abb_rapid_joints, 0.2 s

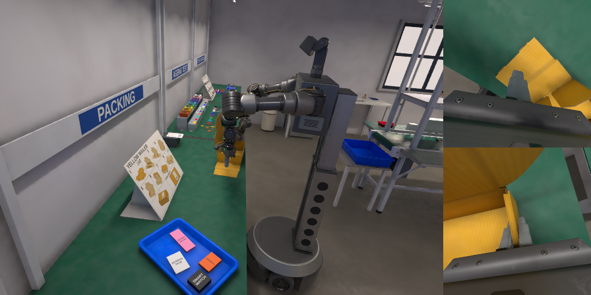R joints 73 28 -114 105 -49 -49 -27, 515 -183 36, 47 3 -88, 6 -100 0, 8. L joints 89 22 -125 104 -56 -10 25, 462 185 71, 0 0 -100, 57 -82 0, 0. Torso joints 830. Base. Camera 254 1450 774, 17 -89 -42, -97 -23 8
T_ROB_R: MoveAbsJ [72.9,28.2,-114.0,104.9,-49.0,-48.7,-27.1], vmax, fine, tool0;
T_ROB_R: g_MoveTo 8.4;
T_ROB_L: MoveAbsJ [88.6,21.5,-124.6,104.1,-55.9,-9.6,24.6], vmax, fine, tool0;
T_ROB_L: g_MoveTo 0.0;
Set_torso [830.3];
Set_base [0.0,0.0,0.0];

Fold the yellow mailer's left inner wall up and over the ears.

T_ROB_R: MoveAbsJ [72.5,28.3,-114.1,104.7,-48.0,-48.7,-27.9], vmax, fine, tool0;
T_ROB_R: g_MoveTo 6.8;
T_ROB_L: MoveAbsJ [85.7,25.0,-125.1,101.1,-54.2,-10.7,-3.6], vmax, fine, tool0;
T_ROB_L: g_MoveTo 0.2;
Set_torso [832.5];
Set_base [0.1,0.0,0.0];
